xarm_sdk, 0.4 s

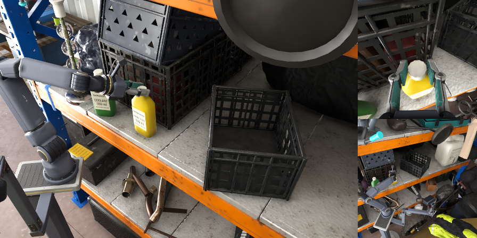R 460 64 1325, 78 41 -46, 46 -89 0, 38. Camera 483 -791 1911, 10 75 -65, 99 -12 1
arm.set_servo_cartesian([460.2, 64.1, 1324.7, -179.6, -62.4, 27.4])
arm.set_gripper_position(336)

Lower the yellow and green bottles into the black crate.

arm.set_servo_cartesian([460.2, 64.0, 1324.5, -179.7, -62.4, 27.4])
arm.set_gripper_position(0)
